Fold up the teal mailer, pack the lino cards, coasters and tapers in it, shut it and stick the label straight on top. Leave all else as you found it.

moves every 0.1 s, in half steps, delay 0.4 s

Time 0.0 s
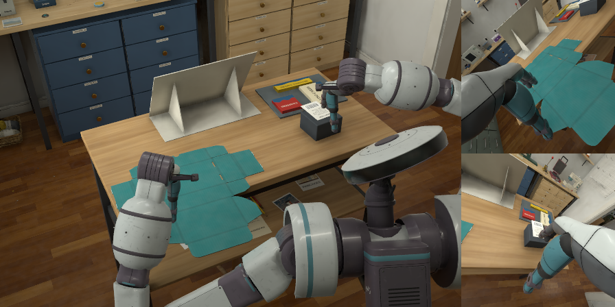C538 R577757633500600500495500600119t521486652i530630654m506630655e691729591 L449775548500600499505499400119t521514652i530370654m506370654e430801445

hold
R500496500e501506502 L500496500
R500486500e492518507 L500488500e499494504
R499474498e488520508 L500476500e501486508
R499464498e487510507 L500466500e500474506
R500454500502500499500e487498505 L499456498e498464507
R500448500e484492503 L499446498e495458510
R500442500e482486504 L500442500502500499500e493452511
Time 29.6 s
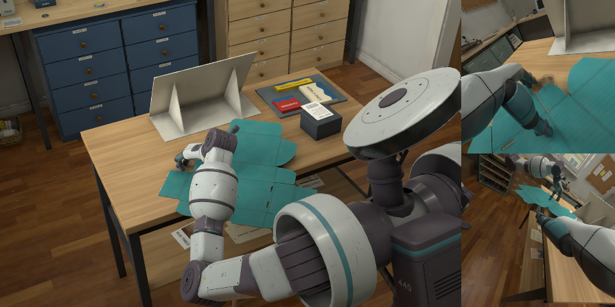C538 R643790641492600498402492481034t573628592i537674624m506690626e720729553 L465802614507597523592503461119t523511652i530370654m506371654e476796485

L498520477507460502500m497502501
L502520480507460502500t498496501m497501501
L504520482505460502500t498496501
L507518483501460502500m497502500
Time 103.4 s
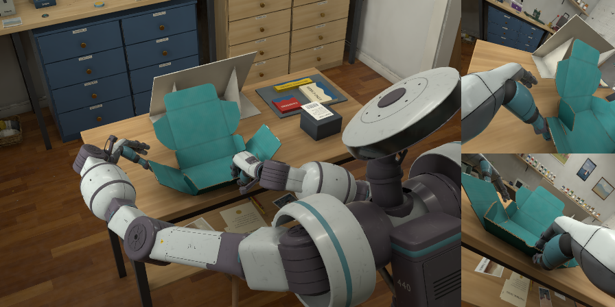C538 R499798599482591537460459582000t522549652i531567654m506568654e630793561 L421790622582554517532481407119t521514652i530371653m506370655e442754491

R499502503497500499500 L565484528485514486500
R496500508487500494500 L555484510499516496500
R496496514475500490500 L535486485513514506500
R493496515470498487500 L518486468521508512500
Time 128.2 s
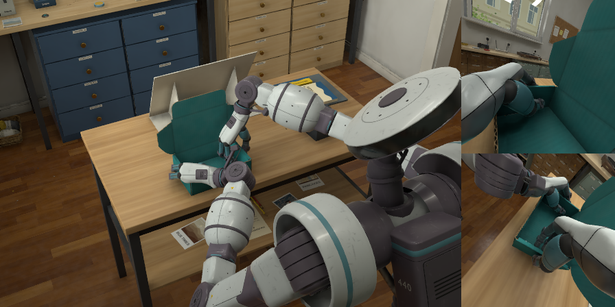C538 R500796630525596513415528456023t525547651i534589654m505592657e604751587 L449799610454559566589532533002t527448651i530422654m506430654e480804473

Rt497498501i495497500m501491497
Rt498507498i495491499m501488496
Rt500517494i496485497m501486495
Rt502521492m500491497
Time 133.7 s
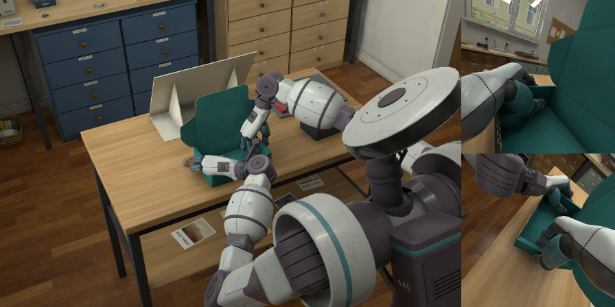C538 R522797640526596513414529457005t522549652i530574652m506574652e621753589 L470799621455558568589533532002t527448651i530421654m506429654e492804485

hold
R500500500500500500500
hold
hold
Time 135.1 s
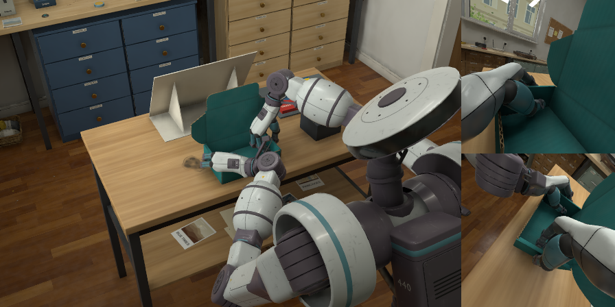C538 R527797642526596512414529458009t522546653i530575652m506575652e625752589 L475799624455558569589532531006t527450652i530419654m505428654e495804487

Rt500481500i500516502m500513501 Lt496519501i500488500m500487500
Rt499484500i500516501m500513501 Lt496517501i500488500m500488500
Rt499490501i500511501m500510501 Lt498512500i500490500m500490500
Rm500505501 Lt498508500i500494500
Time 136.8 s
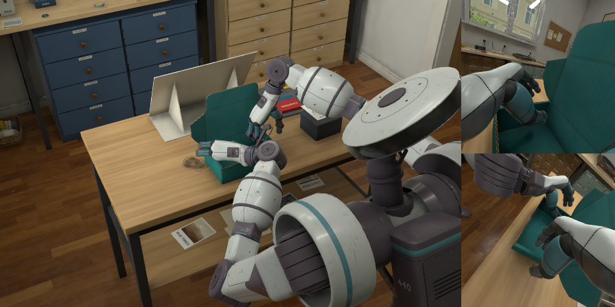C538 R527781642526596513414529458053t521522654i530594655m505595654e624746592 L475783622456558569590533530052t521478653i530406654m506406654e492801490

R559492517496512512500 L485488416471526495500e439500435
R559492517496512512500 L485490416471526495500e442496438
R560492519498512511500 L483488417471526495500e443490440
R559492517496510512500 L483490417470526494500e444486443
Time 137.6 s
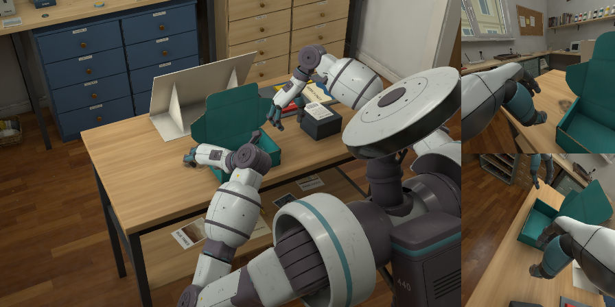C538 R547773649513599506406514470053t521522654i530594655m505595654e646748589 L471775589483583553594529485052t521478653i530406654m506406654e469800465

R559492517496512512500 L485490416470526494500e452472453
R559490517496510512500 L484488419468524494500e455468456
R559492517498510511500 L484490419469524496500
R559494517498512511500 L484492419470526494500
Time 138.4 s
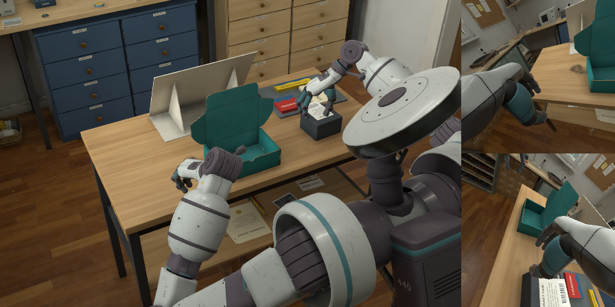C538 R572770656495600500401495487053t521522654i530594655m505595654e668751582 L466772551503599516582507443052t521478653i530406654m506406654e449790443

hold
hold
hold
hold
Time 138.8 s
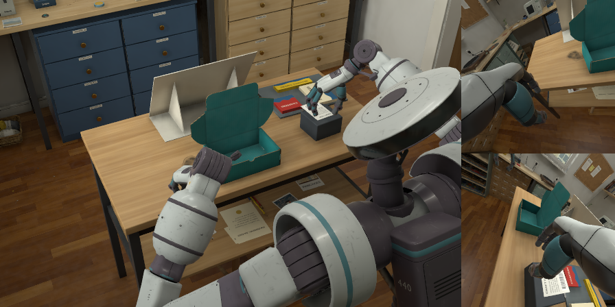C538 R577769657491600499401491490053t521522654i530594655m505595654e672751581 L465771544505600507577500436052t521478653i530406654m506406654e442783438

R499498498
hold
hold
hold
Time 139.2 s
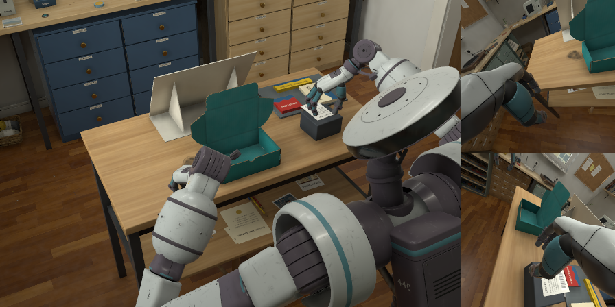C538 R577769657491600499401491490053t521522654i530594655m505595654e672751581 L465771544506600507577500436052t521478653i530406654m506406654e442783438

Rt500499500i500502500
Rt500487501i500517499m500508500
Rt500465497i500538492m500529496
Rt500448487i500555481m500548488
Rt500449478i500547478m500553480
Rt499468481m500534483
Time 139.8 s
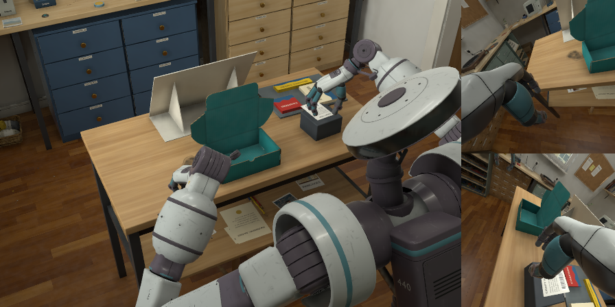C538 R577769657492600499401491490054t521521654i530596655m505595654e672751581 L465771544506600507577500437052t521478653i530406654m506406654e442783438

Rt500484486i500511491
Rm500507494
Rt502497496
hold
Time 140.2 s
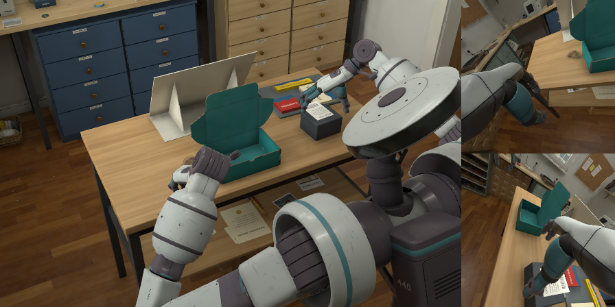C538 R577769657492600499401491490119t521468641i530653636m505648640e672751581 L465771544506600507577500437052t521478653i530406654m506406654e442783438

B502499500
B510497500
R501502502 B523493500
B537488500
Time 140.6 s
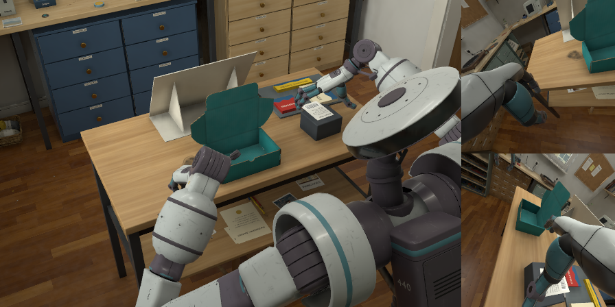C538 R577769657492600499401491490119t521456630i530659630m505659632e672751581 L465771544506600507577500437052t521478653i530406654m506406654e442783438

B548484500
B555482500
B559482500
B558482500
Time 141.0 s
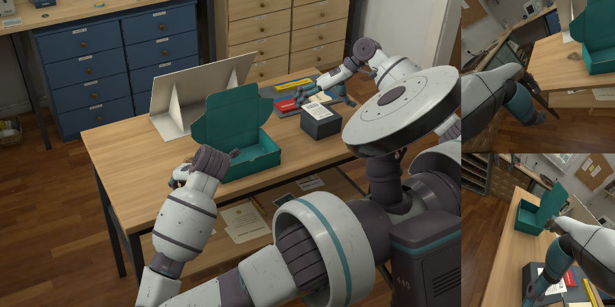C538 R576767662491600500401491490119t522455630i530660630m505660631e671751590 L464770549506600508577501437052t521478653i530406654m506406654e441783447

B554483500
B547485500
B537488499
B524492499
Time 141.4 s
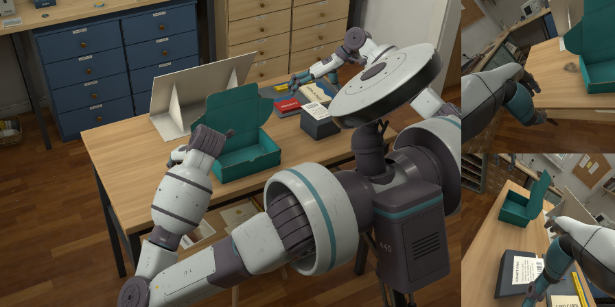C538 R572769689491600499401491490119t522455630i530660630m505660631e666751615 L460771575506600507577500437052t521478653i530406654m506406654e437783472

B510497500
hold
hold
hold
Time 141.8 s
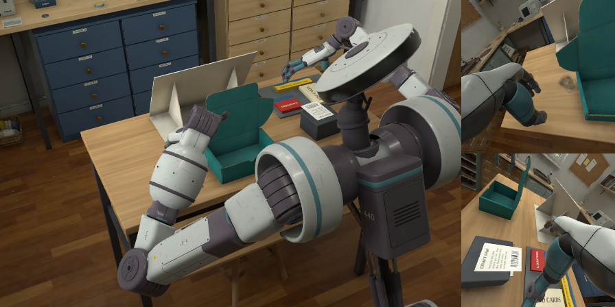C538 R569770709492600498401492490119t522455630i530660630m505660631e664751632 L457772596506600506577499436052t521478653i530406654m506406654e434783490

hold
hold
hold
hold
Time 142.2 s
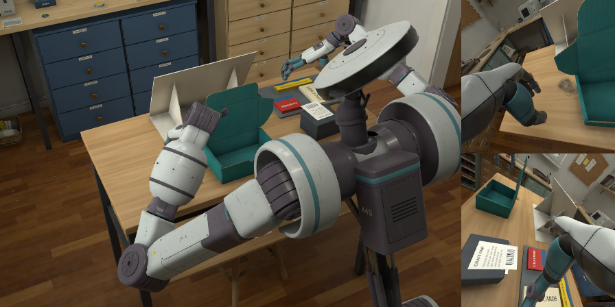C538 R569768708492600499401491490119t522455630i530660630m505660631e664751632 L457771595506600507577500436052t521478653i530406654m506406654e434783489

hold
hold
hold
R471524519501488497500t500504502i500497503m501497503
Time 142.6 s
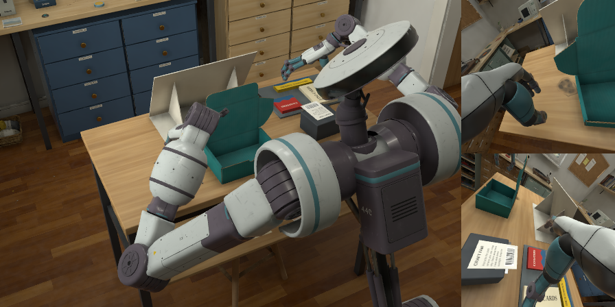C538 R569769709492600499401491490119t522455630i530660630m505660631e664751632 L457771596506600507577500436052t521478653i530406654m506406654e434783490

R442546535502476493500t500507506i500494507m501494507
R426558543501470491500t500509509i500491509m500491509
R426558543503470490500t500511510i500489510m500489510
R435560538503472490500t500511509i500488510m500489509
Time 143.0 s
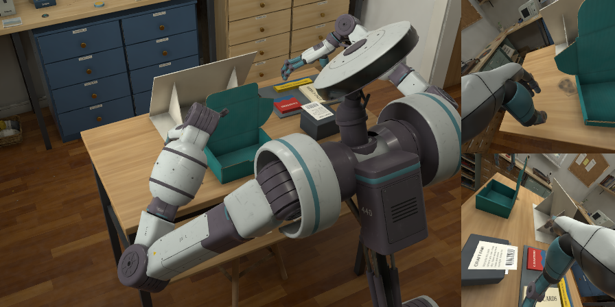C538 R569769709492600499401492490119t522456630i530659630m505660631e661751634 L457771596506600507577500436052t521478653i530406654m506406654e434783490

R447556531504476492500t500510506i500488509m500489508
R469536520502486495500i500488508m500489508
Rt500504502i500489507m500489507
Rt500502501i500489506m500488506
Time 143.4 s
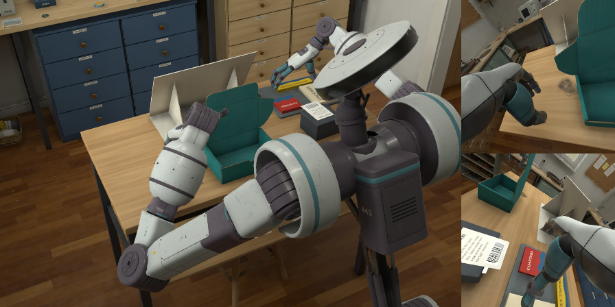C538 R554782718497600498405497468119t521467640i530649641m506649642e636748641 L457771596506600507577500437052t521478653i530406654m506406654e434783490

Rt500503502m500489503
Rt500505503i500494502m500495501
Rt500508505i500496501m500496500
R498502501t500510505i500498501
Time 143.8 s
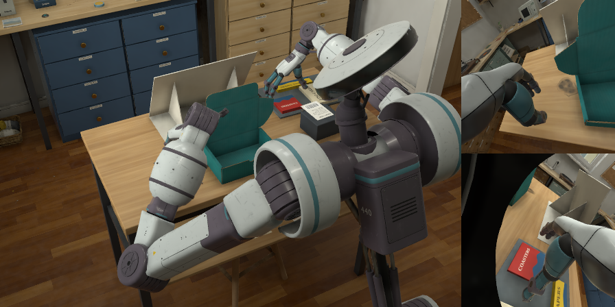C538 R548788721500600499408500460119t521476646i530635651m506635652e628746643 L457771596506600507577500436052t521478653i530406654m506406654e434783490

R497502503t500506502i500497501m500497501
Rt500509502i500493502m500496501
Rt500502500i500499500m500500501
Rt500504502i500501500m500501500
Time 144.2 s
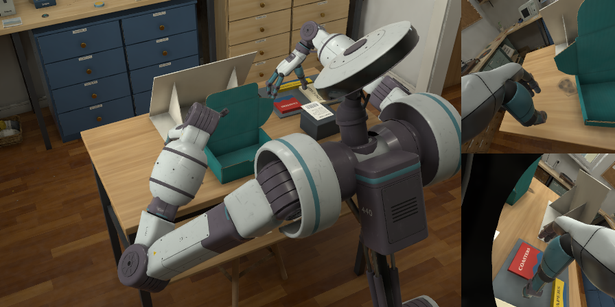C538 R549788721500600499408500460119t521482650i530627654m506627654e628747643 L457771596506600507577500436052t521478653i530406654m506406654e434783490

Rt500500501i500503499
R501512497
R501536497
R501554497503500501500
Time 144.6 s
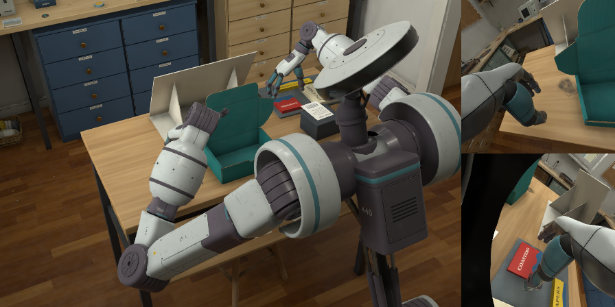C538 R548788721500600499408500460113t522490652i530623655m506624655e627746643 L457771596506600507577500436052t521478653i530406654m506406654e434783490

R501556497
R501542497
R499520498i500506498
hold
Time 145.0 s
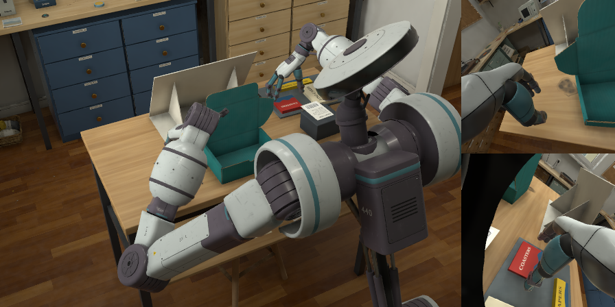C538 R549793721500600499408500460112t522491653i530620656m506625655e628749642 L457771596506600507577500436052t521478653i530406654m506406654e434783490

hold
hold
hold
hold
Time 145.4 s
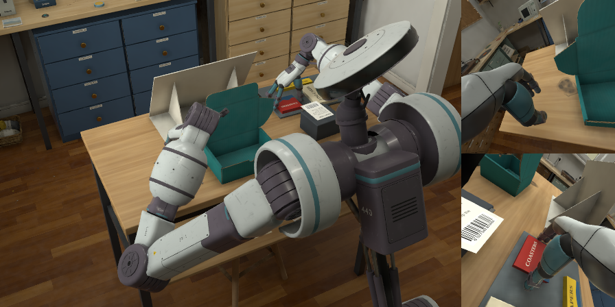C538 R549800721500600500408500460112t522491653i530620656m506625655e628752641 L457771596506600507577500436052t521478653i530406654m506406654e434783490

R502500499
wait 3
Rt500504500i500504498m500497500
Rt500505500i500503498m500496500
Rt500505500i500503498m500496500
Rt500504500i500504498m500496500
Rt500505500m500496500
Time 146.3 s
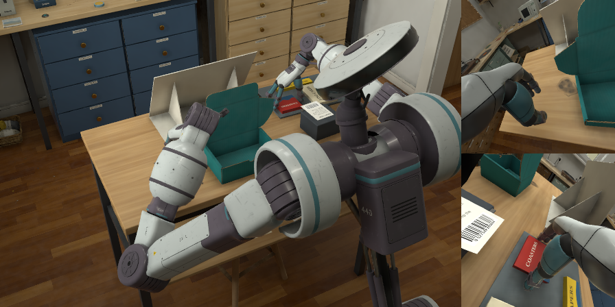C538 R549800721500600500408500460112t522491653i530620656m506625655e628752640 L457771596506600507577500436052t521478653i530406654m506406654e434783490

Rt500505500m500495500
Rt500504500i501510498m500495500
Rt500504500m500495500
Rt500504500m500495500
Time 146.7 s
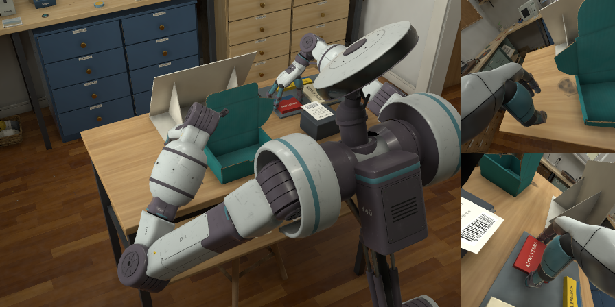C538 R549800721500600500408500460101t522497653i529618657m506620655e628752640 L457771596506600507577500436052t521478653i530406654m506406654e434783490

Rt500502500i499500500m500499500
Rt500509501i499494502m500497500
Rt500516501i499489503m500495500
Rt500518501i500489503m500494500
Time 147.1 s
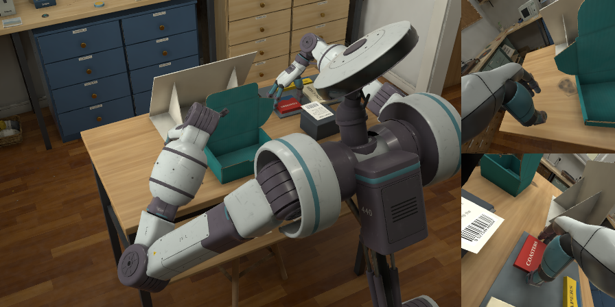C538 R549800721500600500408500460098t522502653i530626654m506615655e628752640 L457771596506600507577500436052t521478653i530406654m506406654e434783490

Rt499515500i500492502m500492500
Rm500490500
hold
hold
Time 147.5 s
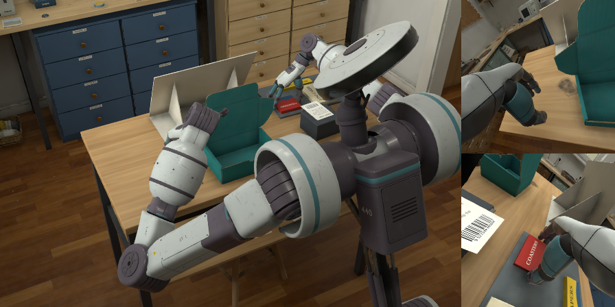C538 R549800721500600500408500460092t523506654i529619656m506617655e628752640 L457771596506600507577500436052t521478653i530406654m506406654e434783490

R500456500e509478507
R501416496
R505406471
R510436439
R515454416
